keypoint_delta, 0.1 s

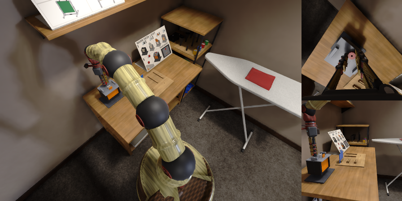R -357 775 703, 1 100 0, -1 0 100, 26. Camera 945, 0 82 57, 100 0 0

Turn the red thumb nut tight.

R499501500483500511517500485
